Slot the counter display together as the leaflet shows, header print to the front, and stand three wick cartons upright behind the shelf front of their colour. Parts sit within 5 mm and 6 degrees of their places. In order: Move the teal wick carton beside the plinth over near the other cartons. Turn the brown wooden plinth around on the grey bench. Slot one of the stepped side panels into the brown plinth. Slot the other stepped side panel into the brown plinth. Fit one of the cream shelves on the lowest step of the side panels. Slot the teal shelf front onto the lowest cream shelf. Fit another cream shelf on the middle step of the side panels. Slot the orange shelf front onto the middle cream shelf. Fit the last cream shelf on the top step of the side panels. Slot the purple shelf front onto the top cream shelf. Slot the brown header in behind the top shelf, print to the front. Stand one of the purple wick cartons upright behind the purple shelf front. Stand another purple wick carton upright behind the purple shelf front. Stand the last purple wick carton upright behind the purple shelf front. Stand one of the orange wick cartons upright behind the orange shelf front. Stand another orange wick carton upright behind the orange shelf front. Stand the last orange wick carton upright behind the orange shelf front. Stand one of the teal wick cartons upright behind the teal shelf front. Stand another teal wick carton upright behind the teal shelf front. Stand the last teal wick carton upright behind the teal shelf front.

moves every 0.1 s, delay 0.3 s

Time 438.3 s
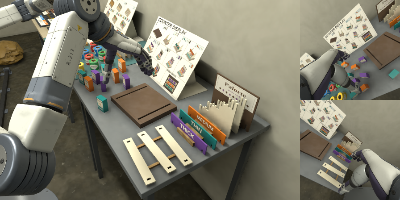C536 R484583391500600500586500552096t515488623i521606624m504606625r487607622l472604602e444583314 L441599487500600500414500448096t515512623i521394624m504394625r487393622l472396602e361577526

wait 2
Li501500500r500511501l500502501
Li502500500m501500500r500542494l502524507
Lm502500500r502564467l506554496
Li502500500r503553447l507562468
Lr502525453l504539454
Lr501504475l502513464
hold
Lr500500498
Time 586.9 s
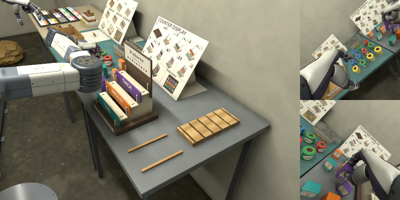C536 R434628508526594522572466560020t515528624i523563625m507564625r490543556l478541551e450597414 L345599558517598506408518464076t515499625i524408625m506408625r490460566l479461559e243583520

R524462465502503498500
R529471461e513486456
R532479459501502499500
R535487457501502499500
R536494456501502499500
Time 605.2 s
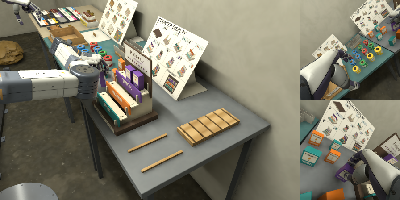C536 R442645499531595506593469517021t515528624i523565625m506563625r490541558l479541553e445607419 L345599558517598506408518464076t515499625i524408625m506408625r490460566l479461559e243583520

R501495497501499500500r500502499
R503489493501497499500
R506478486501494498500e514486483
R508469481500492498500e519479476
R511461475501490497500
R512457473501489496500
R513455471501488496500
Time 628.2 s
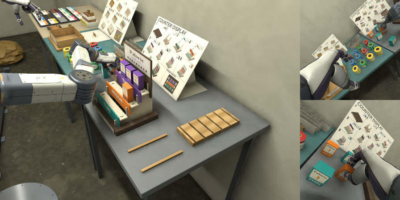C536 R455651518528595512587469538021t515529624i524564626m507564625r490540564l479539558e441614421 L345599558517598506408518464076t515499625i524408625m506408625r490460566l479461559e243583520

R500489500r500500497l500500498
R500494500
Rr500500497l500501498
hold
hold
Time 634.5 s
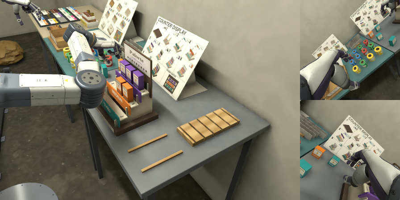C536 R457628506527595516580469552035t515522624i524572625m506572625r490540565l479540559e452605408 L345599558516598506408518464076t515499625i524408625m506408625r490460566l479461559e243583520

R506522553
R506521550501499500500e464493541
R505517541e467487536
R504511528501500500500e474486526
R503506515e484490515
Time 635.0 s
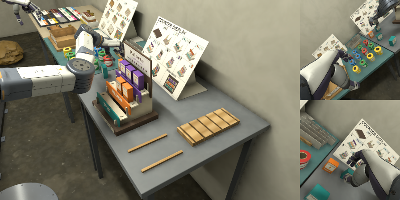C536 R459638533526595516580469552035t515521624i524572625m506572625r490540566l478539559e437606430 L345599558516598506408517464076t515499625i524408625m506408625r490460566l479461559e243583520

hold
R502501501501500500500
hold
hold
R500504501
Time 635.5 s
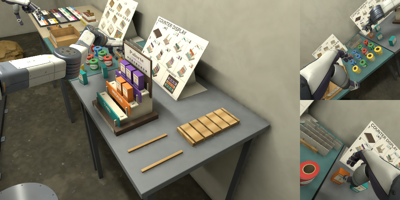C536 R460643546526595516580469552035t515521624i524572625m506572625r490540566l478539559e425601442 L345599558517598506408518464076t515499625i524408625m506408625r490460566l479461559e243583520

R500509502
R500515502
R500519502
R500517501
R500512500t500505500i500495500m500495500
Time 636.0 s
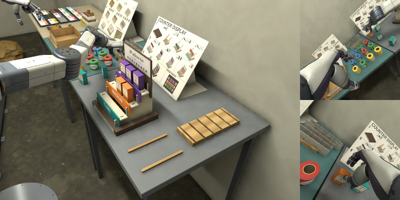C536 R460645547526595517580469552035t515521624i524572625m506572625r490540566l478539559e425602442 L345599558517598506408518464076t515499625i524408625m506408625r490460566l479461559e243583520

R501506499
R501502498t500505500i500495500m500495500
Rt500504500i500495500m500495500
Rt500504500i500495500m500495500
Rt500499500i500494500m500495500
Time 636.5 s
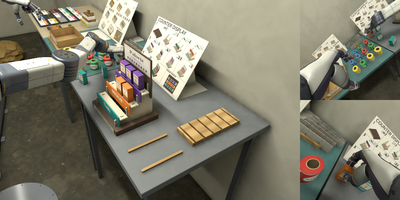C536 R460652547526595517580469552029t515525624i524568625m506568625r490540566l478539559e422605443 L345599558517598506408518464076t515499625i524408625m506408625r490460566l479461559e243583520

Rt500503499i500499499m500499499
R501501500t501508498i499498499m500498499r500501498l501501499
Rt502514496i499497498m500497498r500500497l501500497
Rt501513497
R499499500i499494498m500495498r500500497l501500497
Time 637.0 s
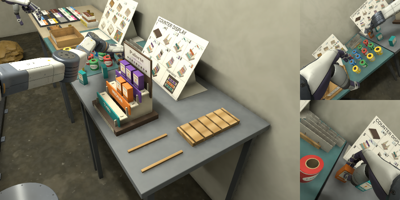C536 R461652547526595517580469552023t515525625i524563626m506563626r490540566l478539559e423605442 L345599558517598506408518464076t515499625i524408625m506408625r490460566l479461559e243583520

R499497500r500500497l501500497
R500493500i499494499
R501487500r500500497l500500498
R500483500
R500484500r500501497l500501498
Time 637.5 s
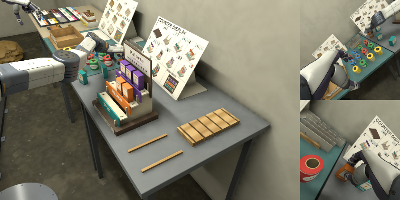C536 R461652547526595517580469552021t515529624i524564625m506564625r490540562l479539556e423605442 L345599558517598506408518464076t515499625i524408625m506408625r490460566l479461559e243583520

R500488500
hold
R500498500r499501499l500501499
hold
hold
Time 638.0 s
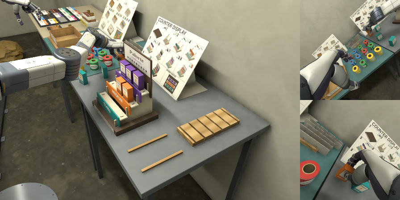C536 R461645547526595517580469552021t515528624i523564625m506564625r491540558l479540553e425602442 L345599558517598506408518464076t515499625i524408625m506408625r490460566l479461559e243583520

R499496494r500501499l500501499e510496493
R498492487e520493485
R497484474
R496477464
R496472455
R495470451
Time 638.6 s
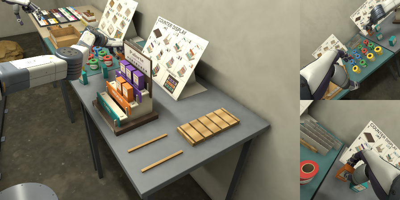C536 R460643544526595517580469552021t515528624i523564625m506564625r490542556l478542551e429601439 L345599558517598506408518464076t515499625i524408625m506408625r490460566l479461559e243583520

R495469449500500500500e533489457
R495469449e529487457
R496471447501500500500e525488458
R497472446501500500500e522491456
R498472447e519490456
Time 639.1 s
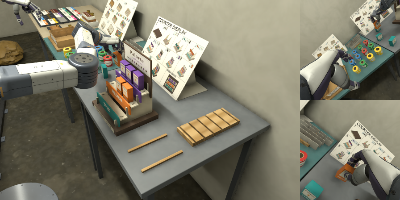C536 R458630523527595518579468552021t515528624i523564625m506564625r490542556l478542551e447597420 L345599558517598506408518464076t515499625i524408625m506408625r490460566l479461559e243583520

R498472447500500499500e516488457
R498475446500500499500
R500480445501500499500
R504490443
R508502444
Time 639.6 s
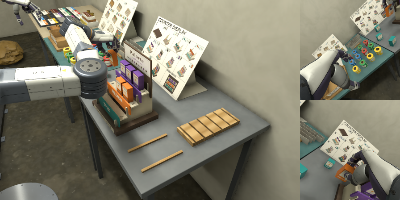C536 R457617499527594520579466551021t515528624i523564625m506564625r490542556l478542551e457592398 L345599558517598506408518464076t515499625i524408625m506408625r490460566l479461559e243583520

R510514452e501505446
R509522464e498507456
R507523482e498506474
R504520495
R502511501
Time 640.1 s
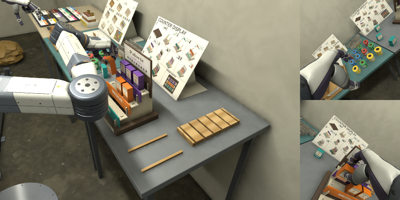C536 R459613469529593521579465551021t515528624i523564625m506564625r490542556l478542551e461592372 L345599558517598506408518464076t515499625i524408625m506408625r490460566l479461559e243583520

hold
R500500500
hold
hold
R502505501
